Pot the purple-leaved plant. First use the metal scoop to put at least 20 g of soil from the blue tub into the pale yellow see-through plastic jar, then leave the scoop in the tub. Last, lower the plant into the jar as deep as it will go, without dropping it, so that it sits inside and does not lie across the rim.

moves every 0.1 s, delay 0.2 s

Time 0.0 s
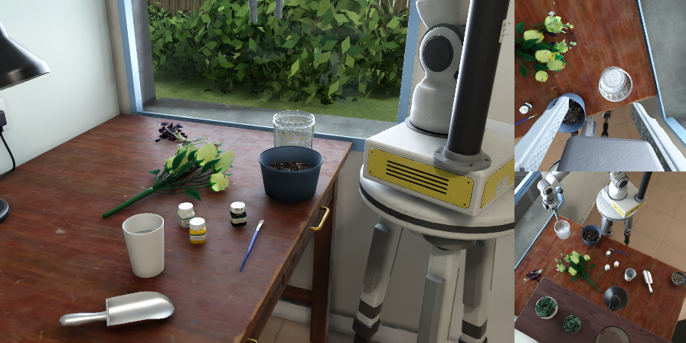C525 R503550577500600500571500571080e563472518

hold
R500503500
R500509500e500509500
R500519500e500518500
R500527500e500525500
R500528500e500525501
R500527500e500524500
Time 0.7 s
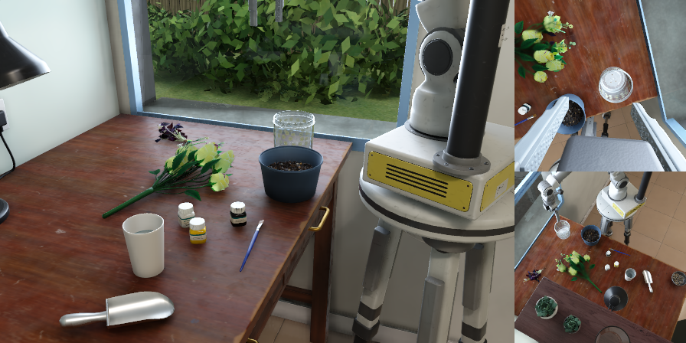C525 R503553577500600500571500571080e563475518

R500525500e500524500
R500521500e500523499
R500514500e501521499
hold
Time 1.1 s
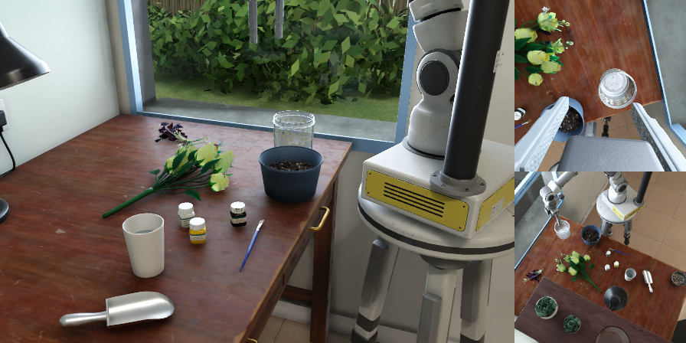C525 R503564577500600500571500571080e563484518

hold
hold
hold
hold
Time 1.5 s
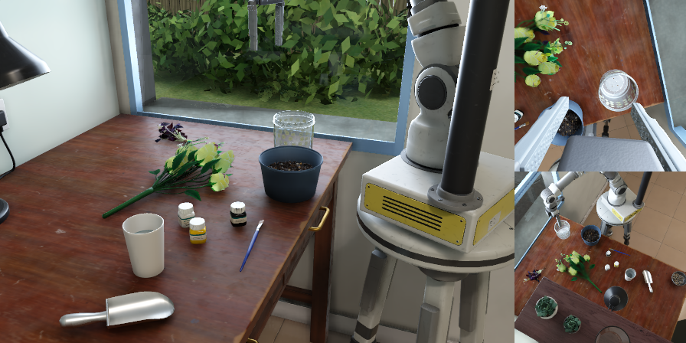C525 R503567577500600500571500571080e563489518

R491507480500486500470
R483513459500471500500
R476517443500461500500
R477517444500460500500
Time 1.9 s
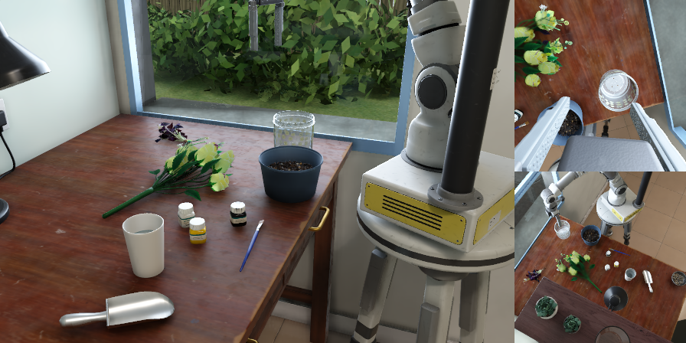C525 R503568576500600500568500574070e563489517

R476518444500460500500
R476517444500461500500
R477517444500461500500
R477517444500461500500
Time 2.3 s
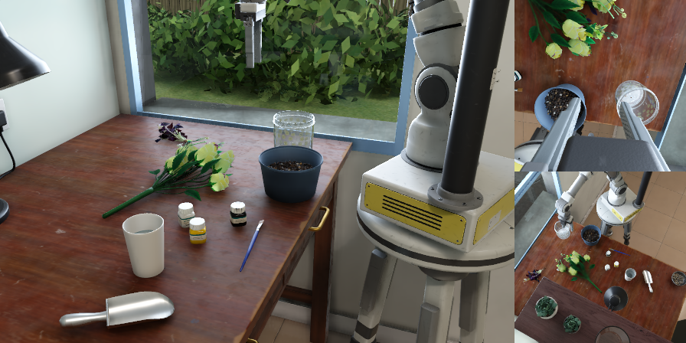C525 R493575552500600500516500599050e563486509

R476517444500461500500
R476517445499461500500
R477518445499461500500
R477518444499460500500
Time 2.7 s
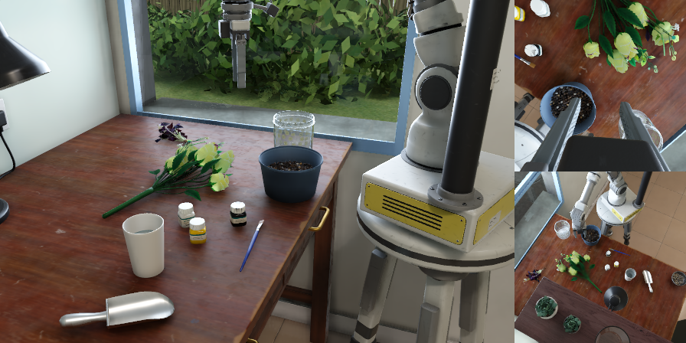C525 R486581533500600501472499596050e561486507

R476517444500460500500
R476517444500461500500
R476517445500461501500
R477518444499461501500
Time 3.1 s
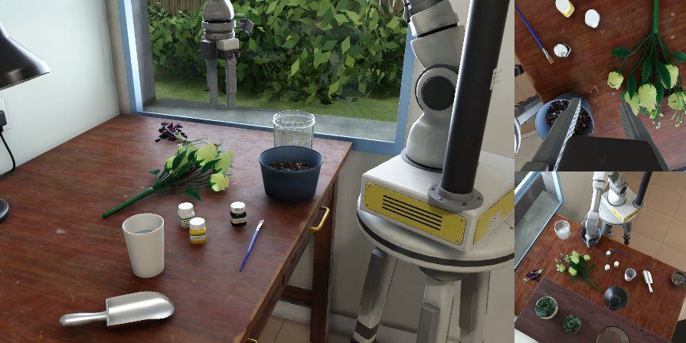C525 R477587512501600500428500569050e554488506

R477517444499461500500
R477517445500461500500
R476517444500460500500
R476518444500460501500
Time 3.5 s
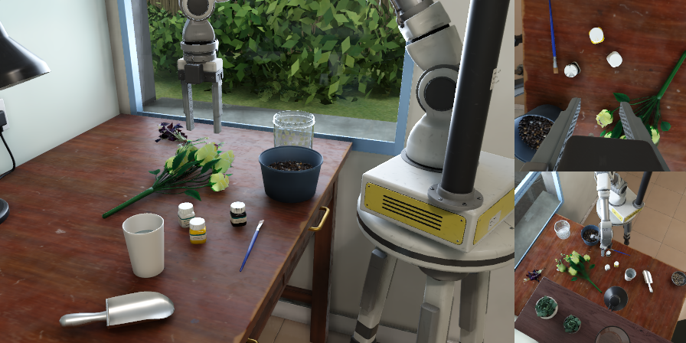C525 R469594491500600500403500524050e544493506

R476518444500461501500
R477517445500462500500
R477517444500461500500
R476517444499461500500
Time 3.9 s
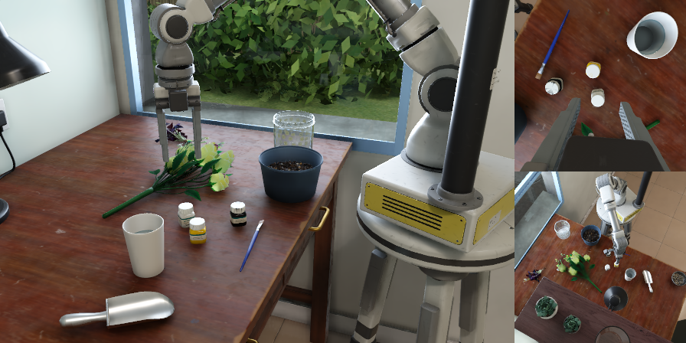C525 R460601470500600500404500473050e531502502

R477518444499460501500
R477517445500461501500
R477517445500461501500
R476517445500461500500
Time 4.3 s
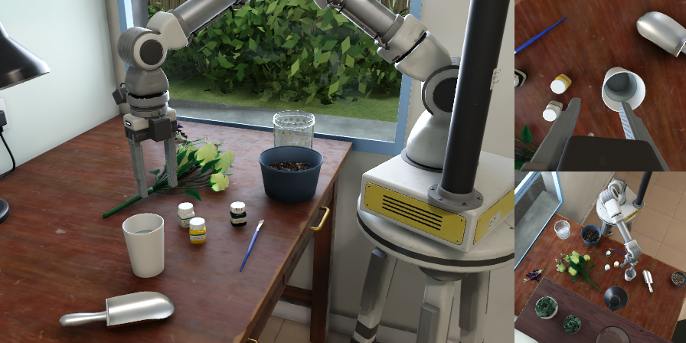C525 R451607449501600500430500429050e517514494

R476518445499461500500
R476518444499461500500
R476518444500461501500
R477520447500462501500
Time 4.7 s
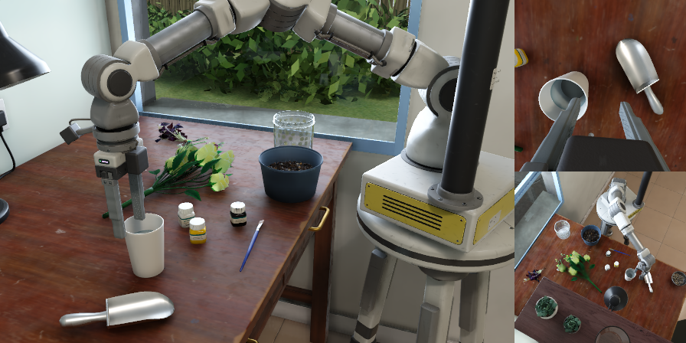C525 R443613427501600500474500403050e507530480

R484525459500471501500
R490530475500482501500
R494522490500492501500
R497510496
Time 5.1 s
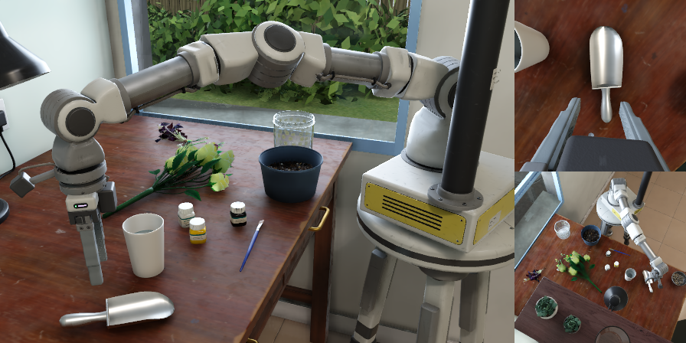C525 R435621408501600500521500402050e504549457

hold
R500500500
hold
R499508501
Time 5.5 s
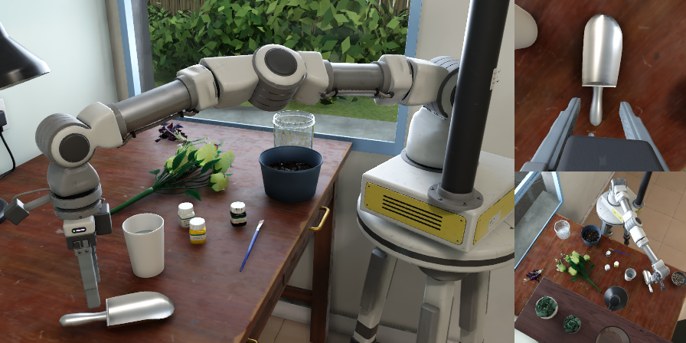C525 R434627405500600500528500404050e504555453

R498522502
R498532503
R499531502
R500526501
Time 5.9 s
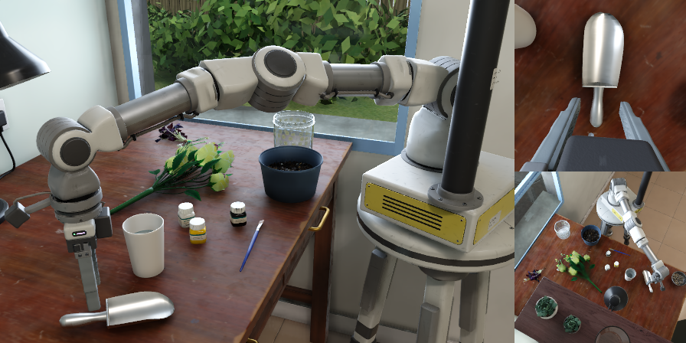C525 R434632406500600500528500404050e504558453

R500523500
R500518500
R499509500
hold
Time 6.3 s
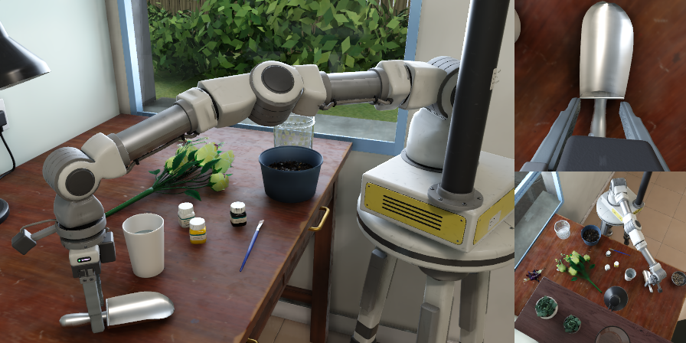C525 R434641406500600500528500404050e503562453

hold
hold
R500499500500500500460
R500500500500500500460
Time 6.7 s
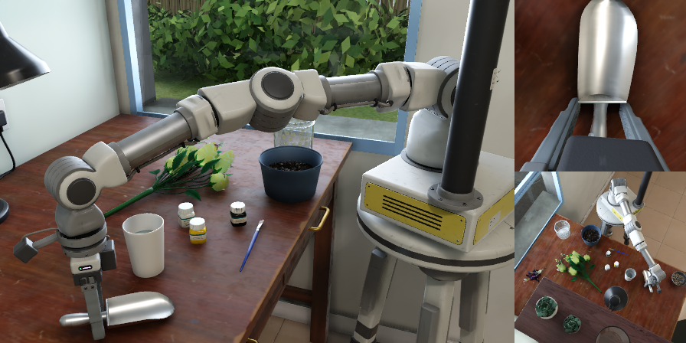C525 R433643406500600500528500404050e504564452

R500500500500500500460
R500500500500500500466
hold
hold
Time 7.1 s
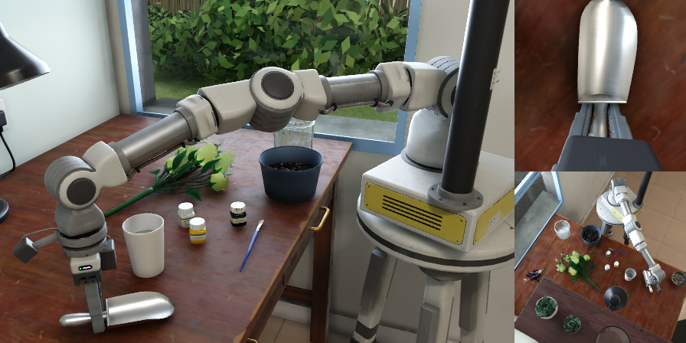C525 R433643406500600500528500404017e504564452

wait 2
R500484500500501500500
R502468501499502500500
R506455506498509499500e497465524
R513455513496518497500
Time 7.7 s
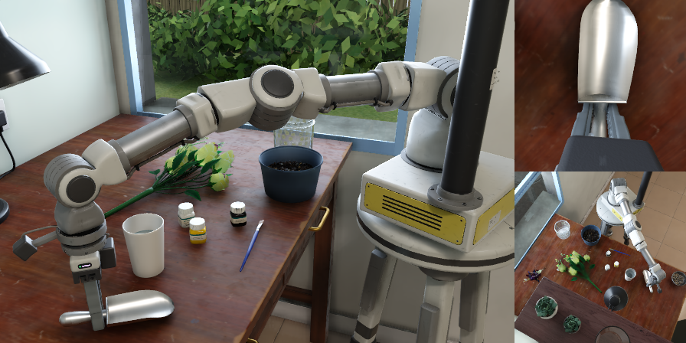C525 R433640406500600500527500404016e504563452

R519454520494528495500
R524455525493534494500
R527461526493537492500
R527468527494537491500
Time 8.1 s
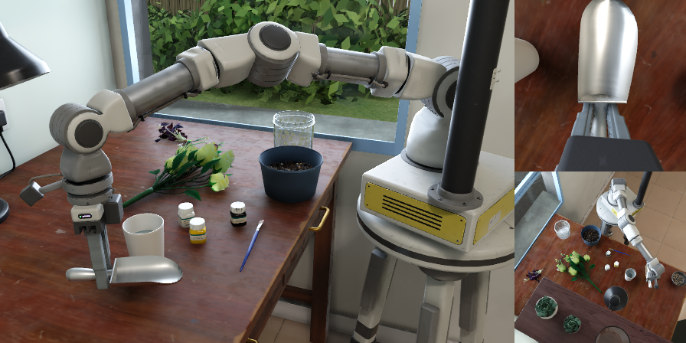C525 R439621412503600493496493400016e503543470

R527478526494537490500
R526486526494537489500
R527492526495537488500
R526492527495537487500
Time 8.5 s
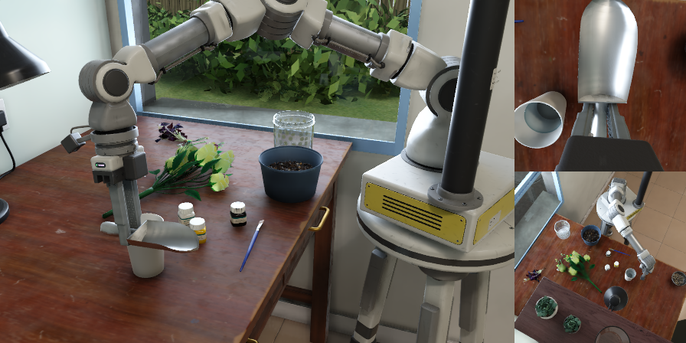C525 R448612421508598484455489412016e506531483

R526492526496536486500
R526492527496536485500
R526492526497535484500
R526491527497535483500
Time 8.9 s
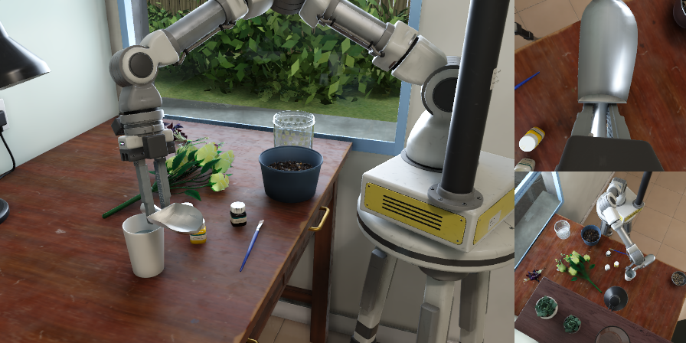C525 R459609433514595471414497449016e514520500

R526491527498535482500
R526492527498534481500e522486525
R526491526499533481500e521487523
R526491526499532480500
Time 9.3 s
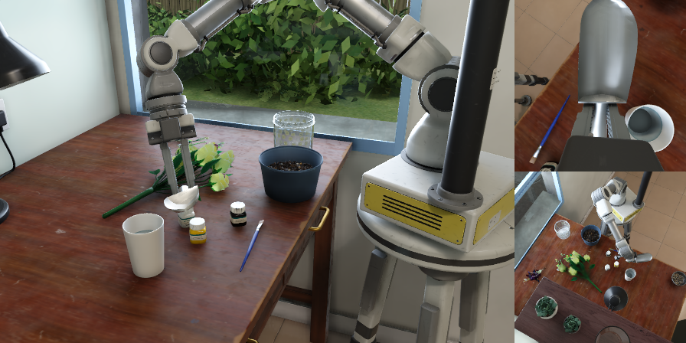C525 R468606442519591462402515487016e520515507

R526491526500532479500
R526492526500532478500
R526491526500531477500
R526491527500530476500
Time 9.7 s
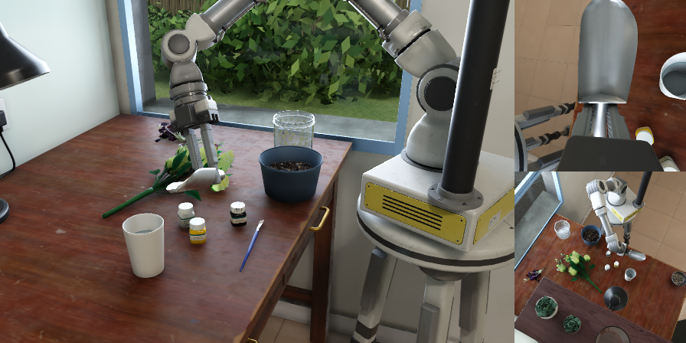C525 R477603452523585452412540528016e529509515

R526491527501529475500
R525491527501529474500
R526491526502528474500
R526491527502527473500
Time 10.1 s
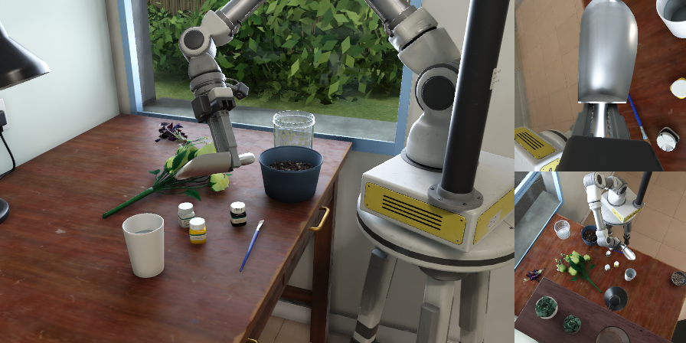C525 R487600462528577443446562558016e537505520

R526491526503526472500
R525491527503525472500
R526491526503524471500
R526491527503524470500
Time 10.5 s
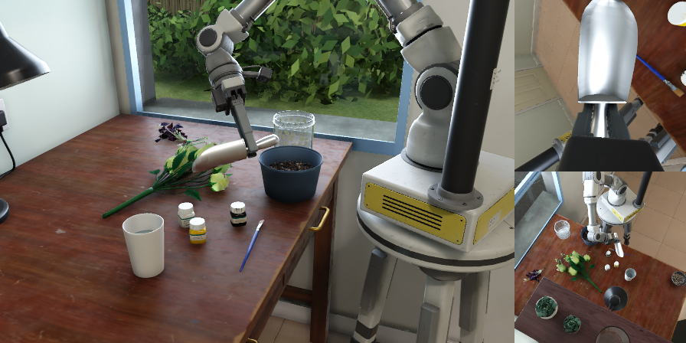C525 R497596472532569435495570571016e543501522

R525490527504523469500
R525491527505522469500
R526491527505521468500
R526491527505520468500
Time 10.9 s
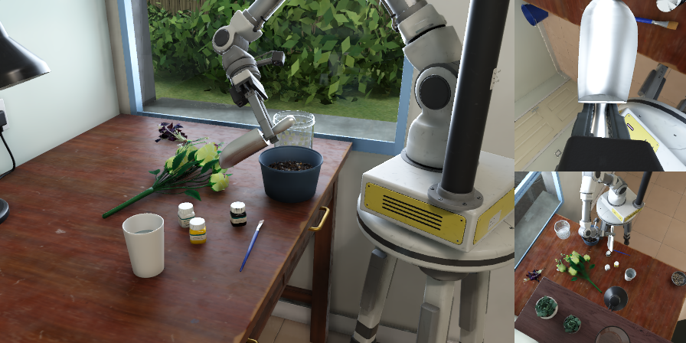C525 R506593483535559428543558569016e548499524

R526490527505519467500
R525490527505519467500
R526490527505518466500
R524491526505516468500
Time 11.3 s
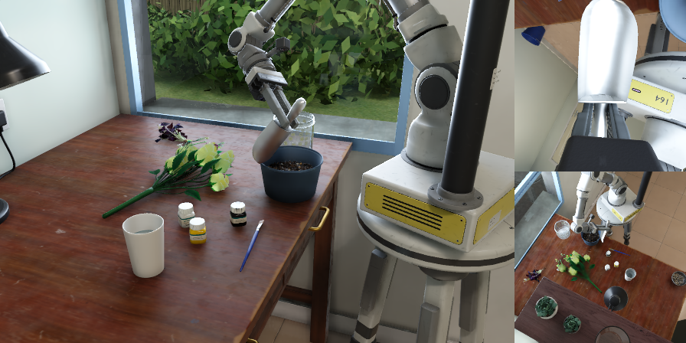C525 R516589493538549422579527556016e550499525

R516494517504510478500
R507497508502504489500
hold
hold
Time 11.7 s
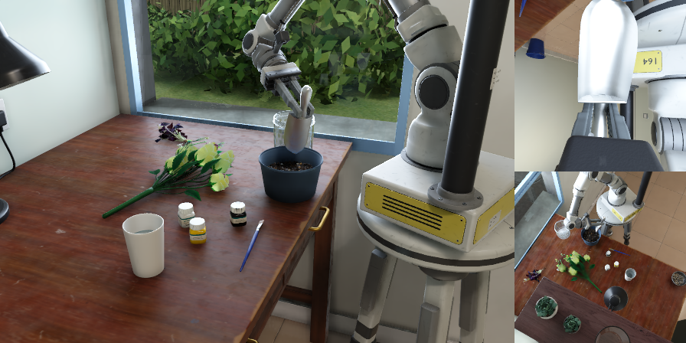C525 R523586501539540417591494540016e551499527

R499514504494499500500
R498528508489499499500
R497538512486500498500
R497536511488500498500
